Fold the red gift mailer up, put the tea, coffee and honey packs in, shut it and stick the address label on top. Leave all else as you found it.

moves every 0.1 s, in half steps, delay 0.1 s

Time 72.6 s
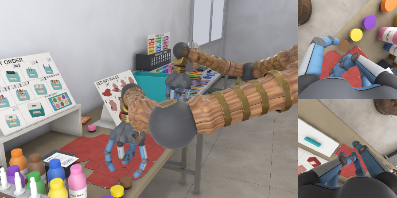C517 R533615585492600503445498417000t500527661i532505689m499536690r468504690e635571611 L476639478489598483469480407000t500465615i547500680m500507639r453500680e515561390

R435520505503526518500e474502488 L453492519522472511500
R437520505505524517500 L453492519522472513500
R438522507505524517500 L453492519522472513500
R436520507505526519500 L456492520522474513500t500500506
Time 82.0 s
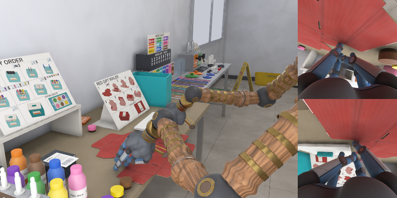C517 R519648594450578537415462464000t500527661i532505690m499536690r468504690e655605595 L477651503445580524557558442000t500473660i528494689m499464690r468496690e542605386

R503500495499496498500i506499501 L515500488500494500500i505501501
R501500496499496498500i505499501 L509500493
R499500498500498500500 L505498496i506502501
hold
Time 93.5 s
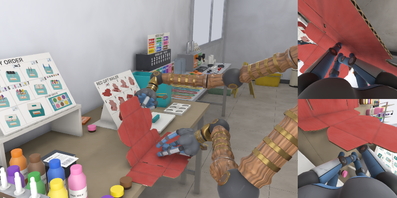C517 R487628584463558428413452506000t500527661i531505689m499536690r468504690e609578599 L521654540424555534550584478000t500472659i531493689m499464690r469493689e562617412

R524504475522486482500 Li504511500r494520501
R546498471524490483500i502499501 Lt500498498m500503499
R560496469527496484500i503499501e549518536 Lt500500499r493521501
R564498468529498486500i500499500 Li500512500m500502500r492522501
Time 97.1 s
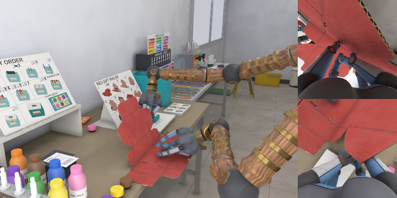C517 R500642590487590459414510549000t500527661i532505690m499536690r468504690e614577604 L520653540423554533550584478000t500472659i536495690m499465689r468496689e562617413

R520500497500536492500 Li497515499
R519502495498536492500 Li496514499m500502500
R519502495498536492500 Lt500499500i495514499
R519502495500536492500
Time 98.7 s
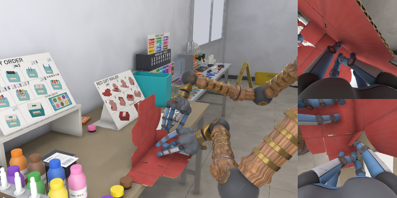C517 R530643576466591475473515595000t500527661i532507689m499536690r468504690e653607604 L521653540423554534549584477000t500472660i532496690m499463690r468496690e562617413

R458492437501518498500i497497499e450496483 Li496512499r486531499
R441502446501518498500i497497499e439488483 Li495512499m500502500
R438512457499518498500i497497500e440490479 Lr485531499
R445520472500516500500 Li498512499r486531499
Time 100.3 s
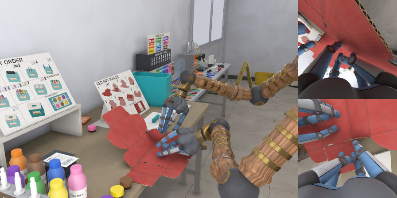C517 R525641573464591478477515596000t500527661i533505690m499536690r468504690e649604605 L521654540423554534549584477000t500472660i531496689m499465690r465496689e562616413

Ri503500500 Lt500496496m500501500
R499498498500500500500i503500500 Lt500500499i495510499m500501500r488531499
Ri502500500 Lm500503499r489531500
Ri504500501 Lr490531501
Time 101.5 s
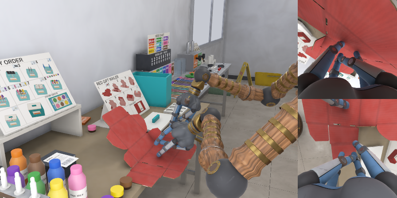C517 R542639580458590490454488588000t500527661i532505690m499536690r468504690e670608608 L518650540439571534556570456000t500472660i531499689m499464690r467514688e550606412

R553508483524476506500e550498507 L482504495479522477500r492509501
R553508481526476505500 L480502495479522477500r491506502
R553506481527476507500 L480502495479522477500r491502502
R553506481525474508500 L482500497479522477500r490499502
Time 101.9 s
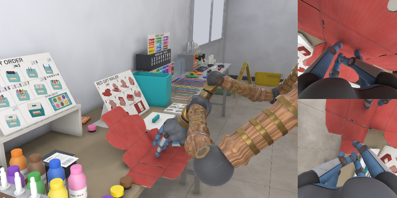C517 R553640578454589499440469574000t500527661i532505689m499536690r468504690e682608609 L515650539456585530557552436000t500472660i532495689m499464690r466518689e541595415

R552508479524474506500 L482498497480522479500r493497502
R549510468524476506500 L485494498480522479500r492494502
R545514452525476508500e535488507 L487494497478522479500r498489501
R535522432523476508500e515494502 L487494499478524479500r505487500
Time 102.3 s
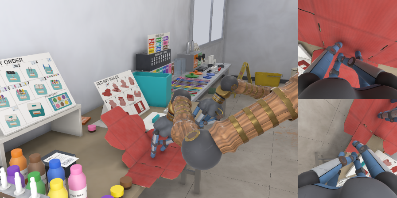C517 R564642572448585507430453554000t500527661i532505689m499536690r468504690e694605611 L512650539475594521551532420000t500472660i532495689m499464690r459513691e535586421

R524528415523478508500e494508493 L485494500480522481500r509488499
R515530403521480509500 L485492500480522481500r507490499
R511530397519480507500 L487494499480522481500r503494499e484458554
R509530398519480507500 L490500501483518484500r502497499
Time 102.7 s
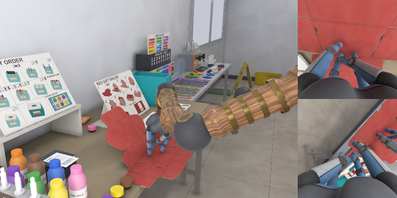C517 R568648554440579511427440533000t500527661i532505689m499536690r468504690e691609608 L510649539492599508539511409000t500472660i532495689m499464690r467498690e530577431

R508534402519482507500 L492510500486514487500
R496552418515490508500 L496522499492508492500
R479568437511496509500 L499528496
R460572459507500509500 L503526495m500502500
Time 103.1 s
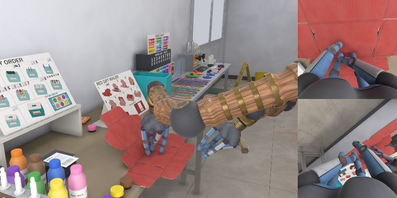C517 R568658535434574515428433517000t500527661i532505689m499536690r468504690e683616600 L508651539500600501532501405000t500472660i532495689m499465690r469497689e530575436

R449562481502502508500 L503526495498500501500m500501500
R452522499500502506500 Lm500503500r498499500
R465478508499502504500 Lm500504500
R479448508
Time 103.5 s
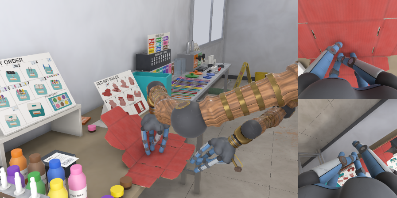C517 R558666531431570518432429517000t500527661i532505689m499535690r468504690e678620594 L508651539500600501531501405000t500472660i532495689m499465690r469497689e530575436

R486434508500502500500t500504496m500498500 Lt500499499i501500500m499505499
R477434513t500504496m500499500 Lt500500499m500503499r499499500
R467438515499502498500m500499500 L503526497496500499500t500500499m500505498r500499500
R456444520499502496500m499500500 Lt500501500
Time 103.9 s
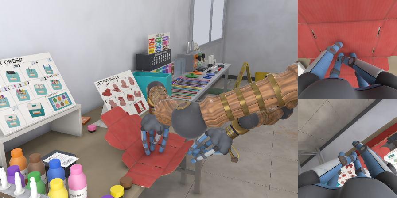C517 R555653533431570518432429517000t500527661i532505689m499533690r468504690e674621593 L508651539500600502531502405000t500473661i532495689m499465690r469497689e530575436

R449452524498500492500t500503496 Lt500499499i500500501m499506498r499498501
R441468527497500488500 L505526495t500498499
R439480527496502486500t500504495m500501500 Lm500504499
R444496524496502485500t500502498m500501499e439494490 Lt500499499i502501500m500502499
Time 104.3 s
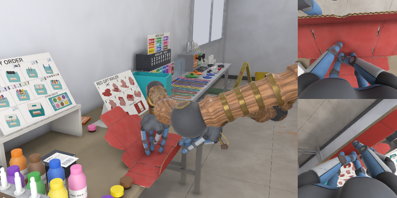C517 R543645538437576517427435519000t500526661i532505689m499531689r468504690e663622588 L508651539500600501531501405000t500473661i531494690m499467689r470496689e530575437

R456506520496504486500t500501498e447490496 Lm500501499r497499501
R474506511m500500499 Li502501500r496499501
R491502505m499501500 Li505501501
R499500502500500500500t500500499m499503501 Lm500502500r494498501
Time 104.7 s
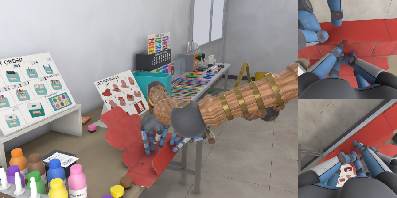C517 R536646541444581516422441522000t500526660i532505689m499530687r468504690e656621588 L508651539499600500531501405000t500473660i527495689m499467688r471497690e530575437

Rt500502498m499504501
Rt500501500 Li508500501r493498501
R504498499t500502499 Li509500501m500503500
R530484490498500499500t500501499m499504502 Li509500501m500504500r492498500
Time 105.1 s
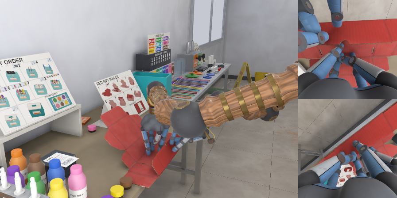C517 R536646541444581516422442522000t500526660i532505689m499530687r468504690e656621588 L508651539499600501531502405000t500473660i527495689m499467689r472497689e530575436

R562470483496502493500t500500499m499502501 Li510500501m500502500r491498500
R576472498488508487500m499502501 Li511499500m500503500r490497500
R578486514480512481500m499498500e536510496 Lt500499499i511500500m500502500r490498500
R574496527475514478500t500501499m500496499 Li512501500m500501499
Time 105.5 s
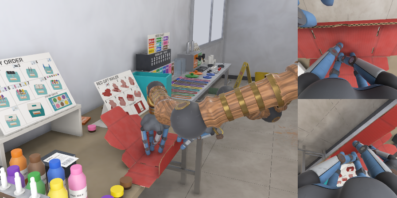C517 R549641539450585512419448528000t500526660i532505689m499533689r468504690e663623587 L508651539499600501531502405000t500474661i530494688m499467689r469496688e530575436

R566500536475516476500t500501500m500496499 Lt500499499i514500501m500499500r495498500
R548504547475518476500t500502499m500501500 Li516500502m501500500r495498501
R529508559475520476500e510502499 Li505500502m500497501r494498501
R516510566477522477500m500500499e500482531 Lt500500499m500498500r495499501
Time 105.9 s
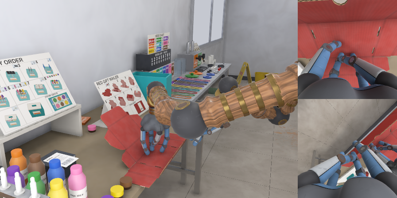C517 R562642548465594500417469546000t500526660i532505689m499533689r468504690e670625585 L508651539499600502531502405000t500474661i538495688m499468689r467496688e530575435

R511510570477522477500e498462561 Li501500502r494499502
R506510569476520480500m501500500e499450573 Lm501498500r496500502
R501512564476518480500t500501499m500502501e497446571 Lt500499499i501501501m501496501r497500502
R486514547479516477500m500500501e476446563 Lt500498499i501501501m500495501
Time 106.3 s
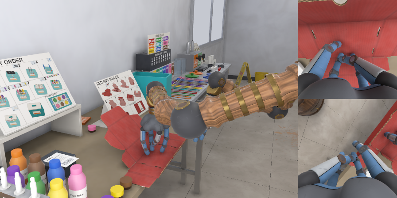C517 R564644562480597488422492562000t500527659i532505689m499534688r468504690e670616599 L508651539500600501531501405000t500474660i536494689m499465689r467495688e530575436

R467510532482512478500t500502499m500499500e452448551 Lr499500501
R454496523488508487500m500499500e446456536 Lt500498499i501501501m500497501r501501501
R450482520e450466522 Lt500498499i500501501r498501501
R446480515m500499500e450470514 Lt500497498m500499501r498501501
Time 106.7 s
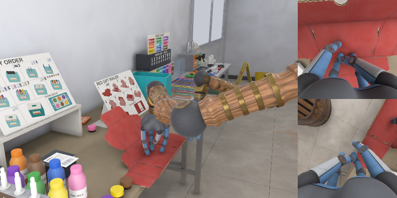C517 R557645569491597477427509568000t500528659i531504689m499535689r468504690e659606607 L508651539500600501531501405000t500472659i535495690m499463690r468496689e530575436

R444482507 Lt500499500m500501501r497501501
R442486493t500501500 Lt500497498i500501500m501503500
R448490475t500501499i502502501 Lt500500499i499501500m501507499
R460492453t500501499i503502501 Lt500499498m501508498
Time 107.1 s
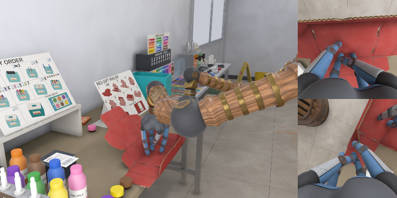C517 R545642570491597477427509568000t500528660i530504689m499535689r468504690e647601608 L508650539500600501531501405000t500472660i534495690m499464690r468496690e530575436

R478494434t500500501m500498500e464500483 Li498501500r497501501
R498504424t500498502i504500501e480510481 Lt500496496i498500500m501508498r497501501
R513514426t500500501 Lt500495495m500505498r495501501
R521522440t500502498i505499501 Lt500499498m500502499r501501500
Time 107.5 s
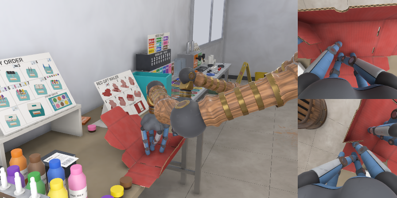C517 R541642556491597478428508568000t500528660i531507689m499536690r468504690e643603603 L508650539500600501531501405000t500473660i533495690m499466690r468496690e530575437

R522522459t500502499i505498501 Li499500499r504502499
R515514479t500502498 Li498500499r496502500
R504506493i502498500 Li498500499m500499500r503502499
Rt500499500 Lt500499500m500498500r498502500
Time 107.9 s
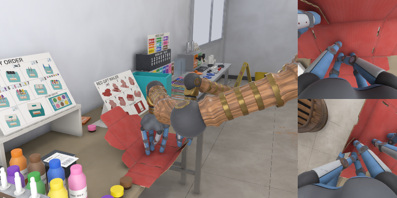C517 R545645549490597478428508568000t500529659i535507690m499536690r468504690e645607601 L508650539500600501531501405000t500473659i534495690m499466689r468496690e530575437

R499498504t500501499i499498500m500494499 Lt500498499m500498500r496502500
R490482532i499498500 Lt500499500i496501499m500497500
R483466561i498498500m500498500 Lt500499499
R501468581501500502500i497499499m500498500e518476535 Li495501499m500499500r498503500
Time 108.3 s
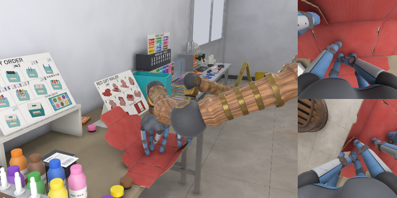C517 R543643553490597478427508568000t500528660i535505690m499535690r468504690e644604603 L508651539500600501531501405000t500472659i534495690m499463690r466496689e530575437

R525482582504502507500i498500499e550492532 Lt500498499m500502500
R537498558511504518500i498501500e575518515 Lt500498499m500504500
R538508531516508527500i500501500m500495499e588536495 L502524493t500499499i495500499m501504500r502502500
R537512515519510530500t500501499 L503508489503498503500i495500499m501504500r502502500
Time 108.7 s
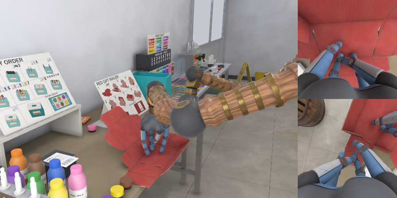C517 R548640568480597483429498570000t500528660i533505690m499537691r468504690e659607607 L509651539500600501531501405000t500471659i533495690m498463690r466497689e530575436

R535510513519510530500m500496499 L502492483509498504500m501505500r503502500
R534510511519510530500 L502490477519496507500t500498498i495501499m500503500r500502501
R537508513519510532500e600520485 L503492474528496511500t500498499i501500500m500504499r500500501e509530412
R539510512517510533500m500497499e603490511 L504498470532496512500m500504499r500498500e519540402
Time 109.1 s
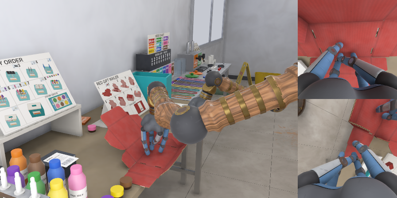C517 R555642572457590498438472573000t500528660i532505689m499536690r468504690e681615601 L508650536496599511533512406000t500472659i529495689m499463691r467498690e531580423

R539518514515512531500m500498499e604484509 L503500472532494512500t500497497i503500501r502498500e530548407
R536534509508514529500e603486497 L501508479527496509500t500500499e534546426
R534548503500516529500e598482494 L502518485521498507500e531538448
R531552500495518526500m500494499e585484491 L502522491511498503500
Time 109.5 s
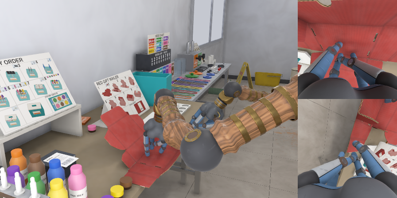C517 R562647575438577511455453576000t500528660i532505689m499536690r468504690e705612601 L509650532488594532534534412000t500472659i532495690m499463691r467496690e538589406

R527548499494516522500e565490488 L501524496r498500500
R518536499494510516500e543494492 L502526499i502500500m500503499r498502500
R510524499496506509500m500499499e522494498 L501528502i502502500
R504512499t500501499e509496502 Lr499505500
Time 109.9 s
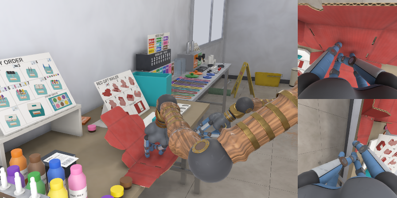C517 R567656575428567515470450581000t500528660i532505689m499535690r468504690e715610599 L509651531486592536534538414000t500472660i532492690m499464690r468493690e539590404

R500504500 Li500504500m500501500r500506500
Rm500504501 L501528504498500499500
Rm500505501 Li499505500r500507500
Lr500508500
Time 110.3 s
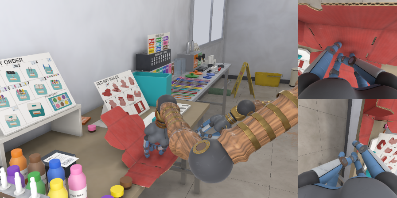C517 R567657575427567515471450582000t500529660i532505689m499537690r468504690e716610599 L508651531486592536533539414000t500472659i533493690m499463690r468493689e539590403

Rm500494499 Li498505500
Rm500494500 Li498505500m500503499r500508500
R498500501t500501499m500494500 Li498505500r500509500
R498502501m500498500 Lr501509500
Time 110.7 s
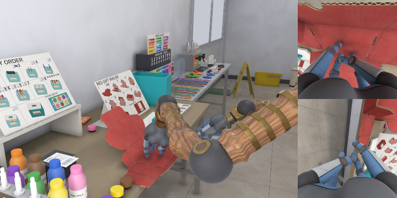C517 R567657575428567515471450582000t500528660i532505689m499537691r468504690e715610600 L508651531486592537533539414000t500472659i533493690m499464690r468494689e539590404

Rm500495499 Li498506500r502509500
Lr502509500
Rt500501499m500496499 Lr501510500
Lt500498499i499506500m500502500
R492512500499506504500e496510493 L502530501i500506500
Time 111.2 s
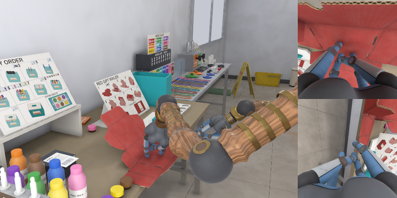C517 R567657576428567515471450582000t500528660i532505689m499536690r468504690e715610599 L508651531486592537533539414000t500472659i533494690m499464690r468495689e539590404

R479534500499516513500t500501499m500498499e486524479 Lt500497498i498506499r501510500
R468548496502522516500e474534472 Lt500499499r501511500
R461548500502524516500m500499500e466536466 Lt500499499i498506499
R458534505501518512500m500501500e466536466
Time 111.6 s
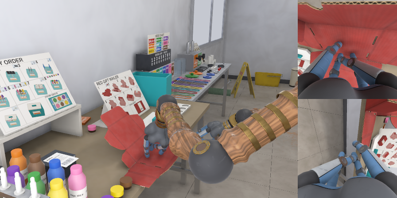C517 R560665576424560526488448585000t500529660i532505689m499536690r468504690e710616594 L508651531485592537533539414000t500471659i533494690m499463690r468495690e539591404

R458512512e468526480
R466488513499502502500m500498500e474510497 Li496506499r500512500
R484468509t500501499m500495500e488498508 Lt500499499
R494454502497498503500e498488517 Li495507499
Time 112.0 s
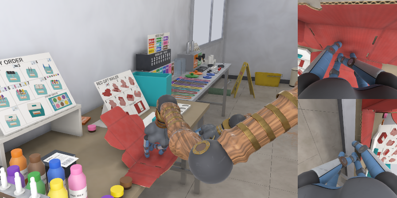C517 R554664578423558529493448585000t500529660i530503689m499538691r468504690e705619592 L508651531485592537533540414000t500471659i534494689m499463690r469495690e539591404

R496444499493496504500i503502501m500496499 Lr499512500
R493442498487490504500t500501499i503503501m500495499 Li494507499r499512500
R489442491479482506500i504504501 Lt500500499r499513500
R481442482473482507500i504505501 Lm500503499
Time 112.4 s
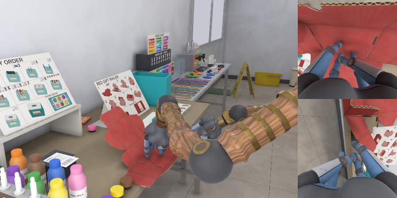C517 R552652577420557517487456589000t500528660i529503689m499537691r468504690e706613600 L508651531485592537533540414000t500471659i533494689m499463690r468495690e539591404

R470446475473486507500t500501499i505505501 Li495508499r499513499
R462454469476490504500t500500499i506505501m500496499e466478534 Lt500498499i495508499
R456464462480494501500e453490523 Lt500499500i495508499r500513499
R455472456483496498500t500500499i505500501 Lt500499499r502513499
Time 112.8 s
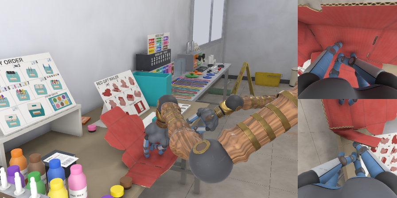C517 R544643570417556500482472594000t500527660i533509690m499536690r468504690e699608607 L508651532485592537533540414000t500471659i532494689m499464690r467496689e539591404

R458480451485496498500t500501499
R465488449489496497500i502498500 Li495509499m500502500
R474496449494498493500i502497500e448512493 Lt500498498r502514499
R496500476500498494500i502496500 Li494509499
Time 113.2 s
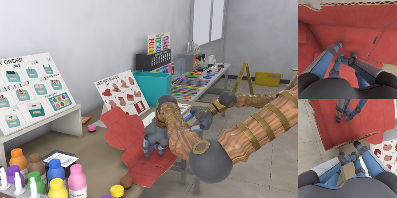C517 R537640559420559494479481596000t500527660i533509689m499536690r468504690e687611606 L508651532485592537533540414000t500472659i532494690m499463690r467496689e539591404

R527498522509498495500
R554502552515502494500i501495500 Lt500498498r502514500
R567514554514504492500e558468523 Lr505514499
R568510535513500488500i500497500e546460531 Li495510499r503514500
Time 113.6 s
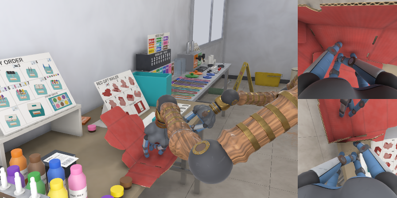C517 R547641567422563500479474594000t500527660i535504689m499536690r468504690e695606610 L508651532485592537533540414000t500471659i532494690m499463690r467496689e539591403

R565492511518492483500i499499500
R553476490521484480500i498501500 L501516496495498495500
R533470478523480479500 L499492490494496493500i496510499r502515500
R513468473524476481500 L494476477491488490500i497509499
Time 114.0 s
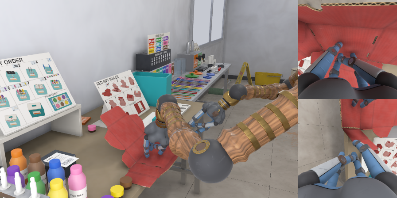C517 R558638567431572503466464587000t500527660i533504690m499536690r468504690e695595619 L508650531486592535535538414000t500471659i529501689m499463690r470502690e539590404

R495470468523474485500i499501500 L489472461488476487500i500500499
R485472467523472487500e410440541 L485476452488470485500i503493501r498492500
R481474468522472488500e406436536 L482482451485470483500i504492501r496489501
R479474470522472488500 L480484451485470483500r497488500
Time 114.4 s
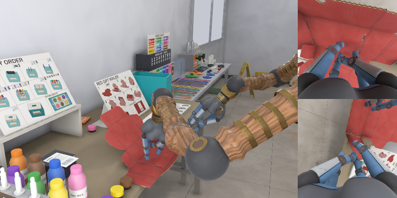C517 R556632561438578502446455571000t500527660i533505690m499536690r468504690e677582628 L505646521490596524555526420000t500471659i531497690m499463690r468503690e537587403

R482476472522472488500 L482482451488468485500r500494500e488482501
R481478470522472490500 L482482449488468485500
R478478471522470490500 L480482450486470485500r501499500
R470482473518470489500 L481486453486470485500
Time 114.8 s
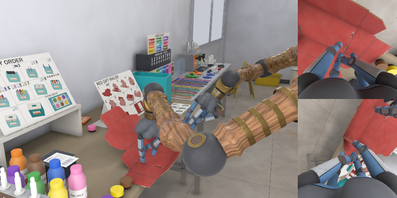C517 R551628555444583503429450549000t500527660i532505690m499536690r468504690e659569631 L501642510497599514574511434000t500471659i532495690m499463690r468497690e535584402

R459492480514468490500e428440501 L480488456488468487500
R452498482512466492500e433444498 L479492460492466488500
R448500483512466492500e436448495 L474498466495466491500
R448502483511466493500e439452490 L474506472498466492500
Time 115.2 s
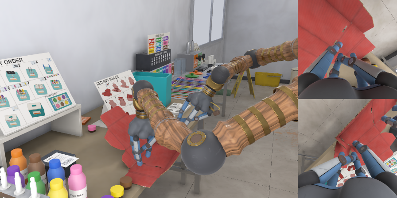C517 R541627550450586499416451524000t500527660i532505690m499536690r468504690e643557631 L496641502504600508589500455000t500471659i532495690m499463690r468497690e535583401

R448500485511466493500 L471506477501464496500
R448500485511466493500 L471508479503464495500
R448500483511466493500 L471508479503464495500
R446510486511466493500m500498499 L469508479503464495500e503506497
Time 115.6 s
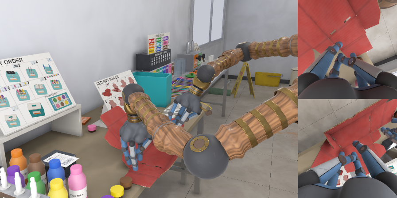C517 R529628547456590494410456497000t500527660i532505690m499536690r468504690e630547627 L489642497506599510598496481000t500471659i532495690m499463690r468497690e537586400

R447526488509466493500 L472508481503464495500e503504497
R450548493507468494500 L471506479503464495500
R458576497505474495500m500499499e458524468 L474508480501464496500
R469588500501480496500m500501500e469538471 L479506485501472498500
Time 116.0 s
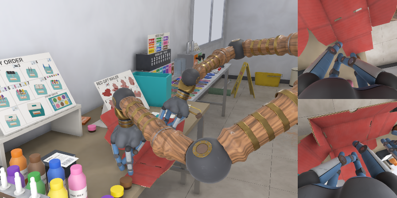C517 R518638545463592489412462474000t500527660i532505690m499535689r468504690e619547620 L482645493507599514599492508000t500471659i532495690m499463690r468497690e538587399

R478580502501484498500m500502501e479542475
R486564504500490500500m500504501e486538481 L499498498
R499548502m500501500
R502530501t500503498m500495499r499499500
